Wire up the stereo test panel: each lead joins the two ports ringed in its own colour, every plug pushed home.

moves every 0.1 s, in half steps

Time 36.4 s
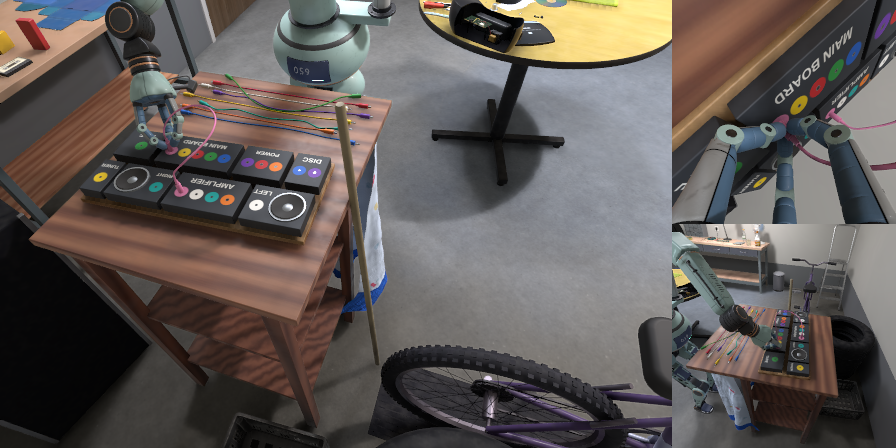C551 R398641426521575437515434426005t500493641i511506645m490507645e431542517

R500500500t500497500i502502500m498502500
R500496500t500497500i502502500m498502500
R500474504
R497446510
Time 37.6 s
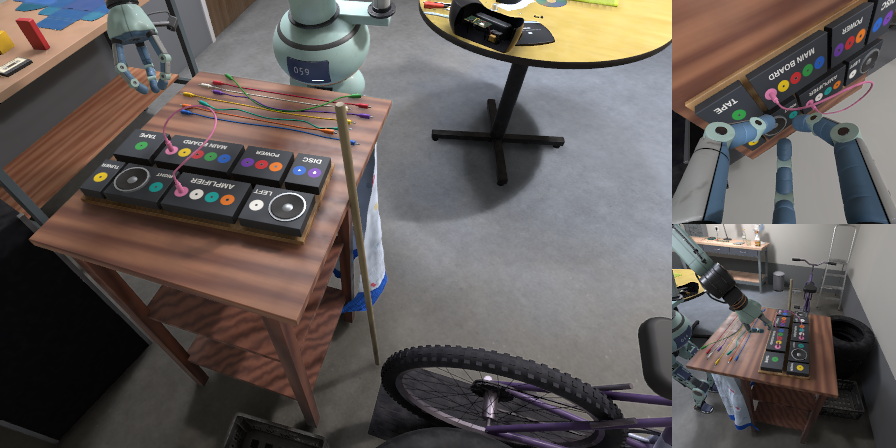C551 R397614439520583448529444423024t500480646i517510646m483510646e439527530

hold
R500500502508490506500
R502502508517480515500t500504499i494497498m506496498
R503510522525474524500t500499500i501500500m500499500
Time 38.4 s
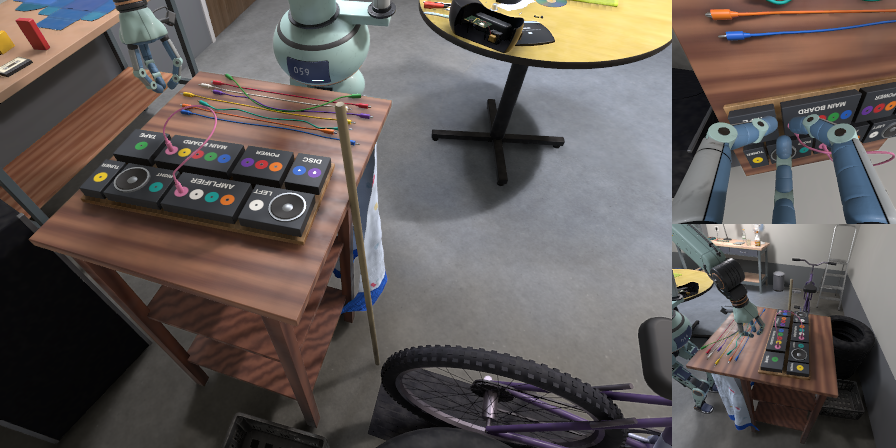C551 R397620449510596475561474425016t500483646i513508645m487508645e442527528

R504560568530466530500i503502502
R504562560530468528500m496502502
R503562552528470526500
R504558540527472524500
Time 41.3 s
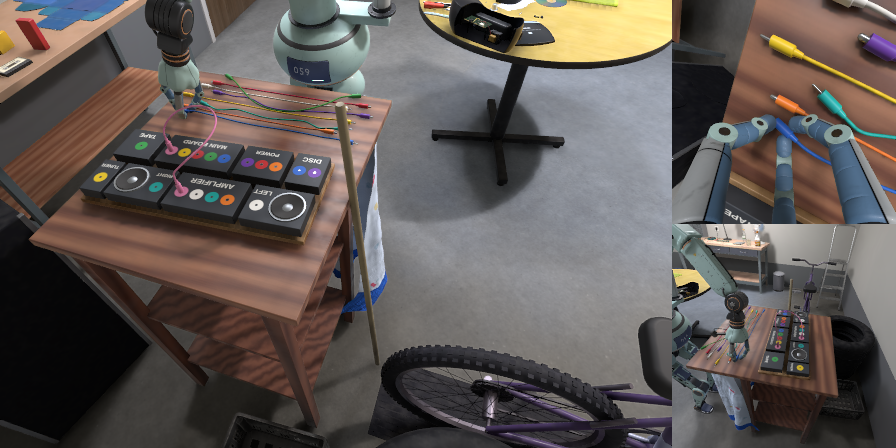C551 R392651471475596511588527460016t500481647i513507647m487507647e443533520

R492504504t500502499i499500500m500499500
Rt500506498i495497498m503498498
R498502502t500508497i491495496m506496496
R498494502m507496496
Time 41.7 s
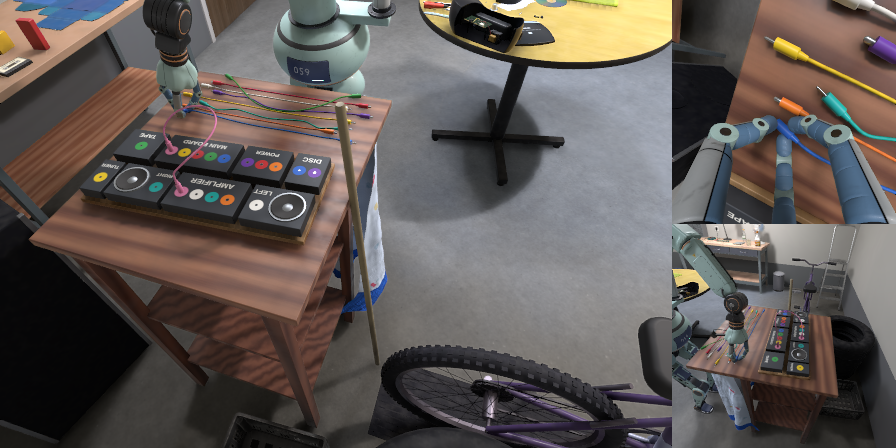C551 R391651472475596511588527460013t500483647i512507646m489507646e443533520

R498482502
R500468500t500503498m508497496
R500458500t500501499i492498496
R500472500
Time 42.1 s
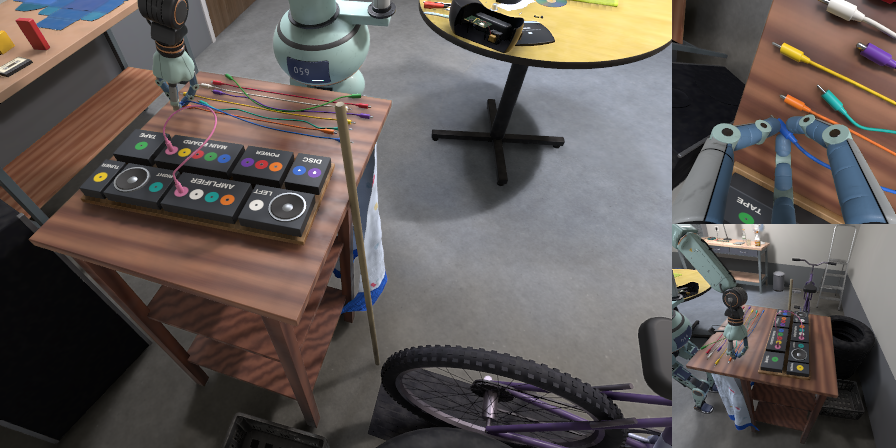C551 R391645472475596511588527460010t500487645i511505646m489505646e444530522

R500490500t500501500i491498496
Ri491499496m509498496
hold
Rm509499496
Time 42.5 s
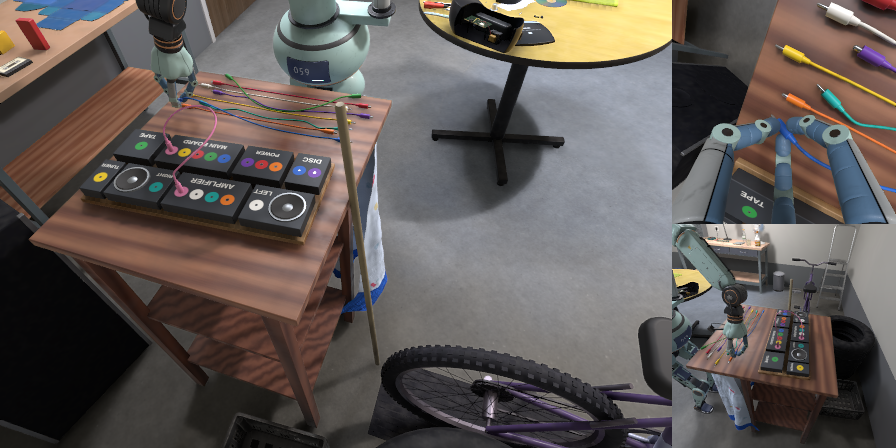C551 R391643472475596511588527460010t500487645i511505646m489505646e444530523

R500496500t500502499i489497495m511498495
R500474496496502494500t500508496i483494490m518494490
R503448490493504486500t500511494i478491486m522491486
R509426479489506479500m522491486
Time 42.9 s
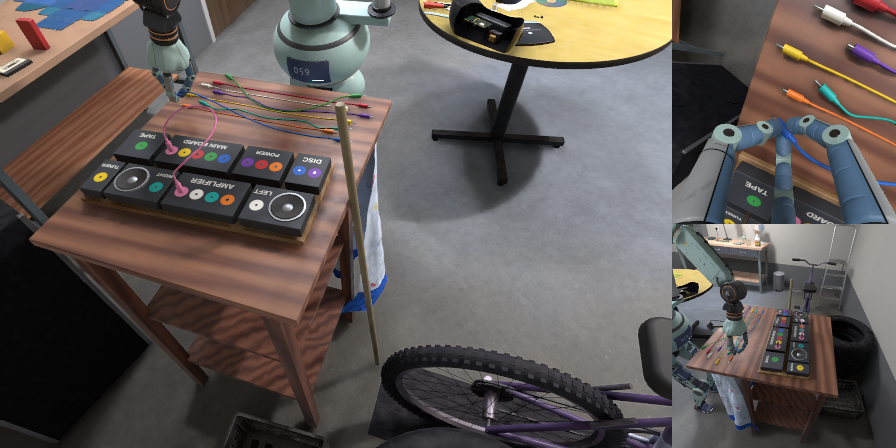C551 R392638471480598509588522458006t500490643i511505646m490505645e445528525

R518418467487506477500t500507496i477492485m523492485
R527418454487506477500t500506497
R531426446489506477500i476493485m523493485
R538432438487506477500
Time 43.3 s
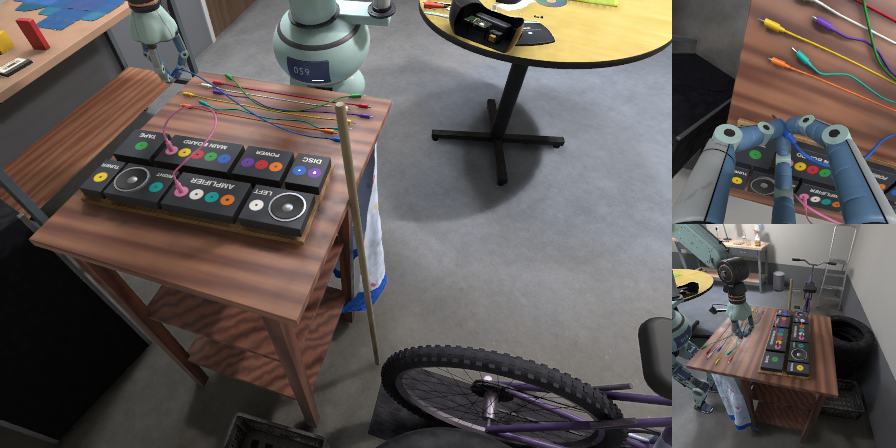C551 R398620461497600500588503453006t500491643i511505645m490505645e445526528

R540438432487506477500t500505498m524493485
R542444428489506477500i476494485
R545452425487506477500
R547462421487506477500m524494485
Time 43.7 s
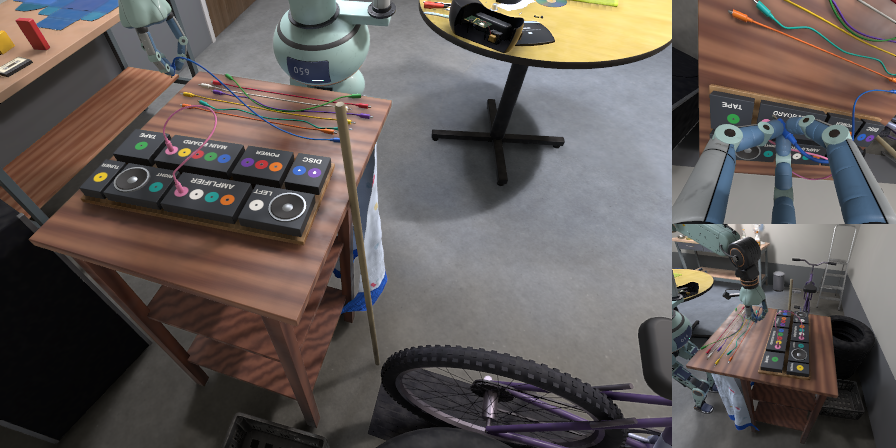C551 R408607445514599491585484450006t500491643i511505645m490505645e444530523

R549470419487506477500t500504498
R551484415486508473500i476495485
R549500419484508473500
R545526427482508471500t500503499m524494485
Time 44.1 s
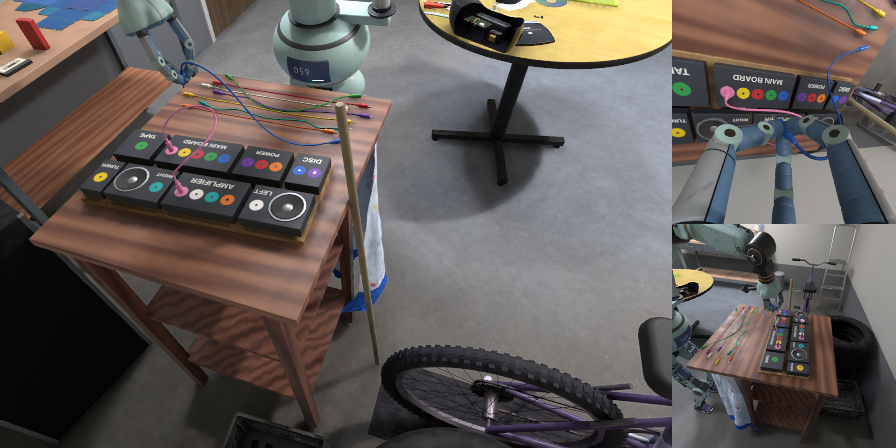C551 R418603429529594482578466448006t500491643i510505645m490505645e442538515

R536552438482510469500m524495485
R521570457482510471500
R509576481485506477500t500502499i475495485
R506570496493504488500
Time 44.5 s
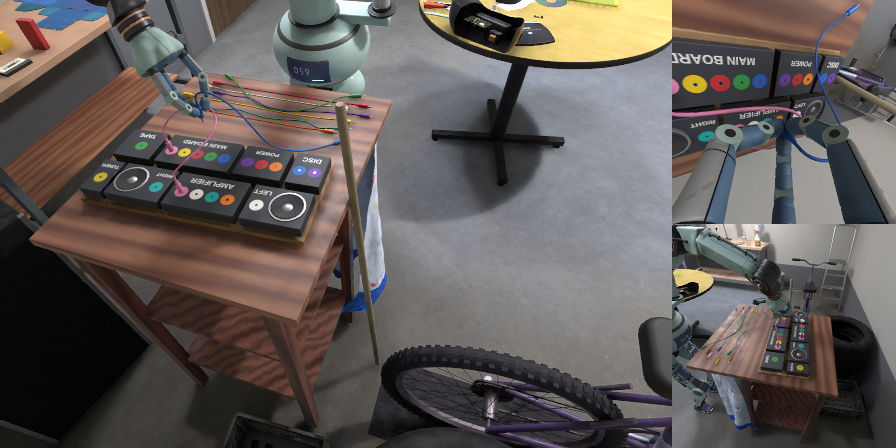C551 R425616416547582468565443450006t500490644i510505646m490505645e438545510

R510560501
R512552501t500511495i479489487m520489487
R512550501498500500500
R512552501
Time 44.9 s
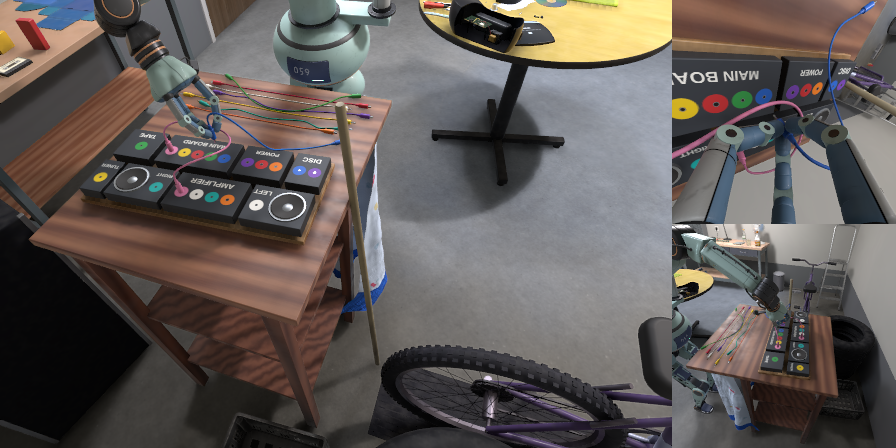C551 R427627416549581466563441450005t500491644i511504646m489505645e438548508

R512550503t500510494i479490486m521490486
R508530500
Rt500511494
hold
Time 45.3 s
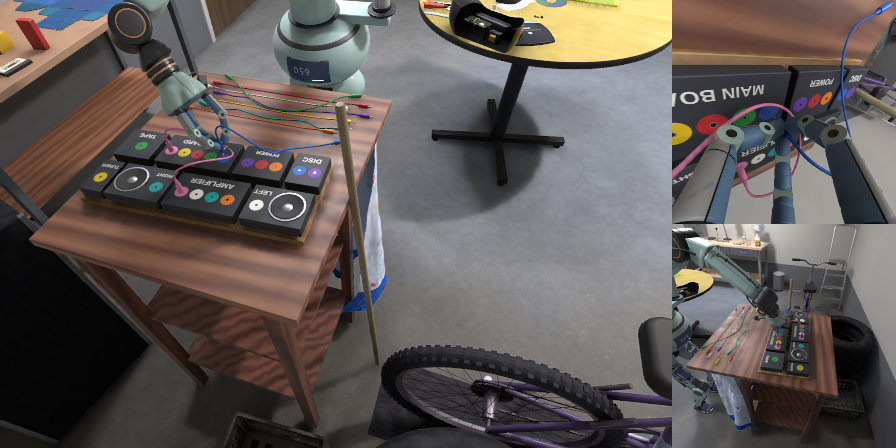C551 R429635416549580466563441450005t500491644i510504646m489504645e438549507

hold
hold
hold
R498506504498502500500
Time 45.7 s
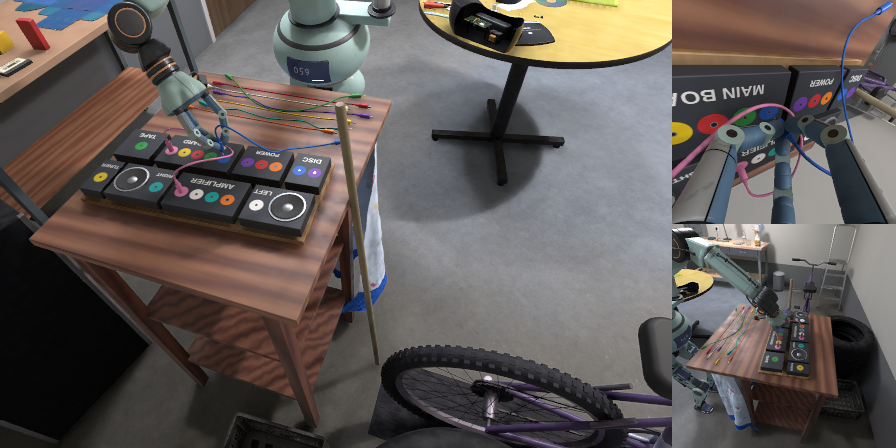C551 R429635416549580466563441450005t500492644i510504646m489504646e438549507

R496512506496502500500
R498510502496502500500
R500510498
R500510498
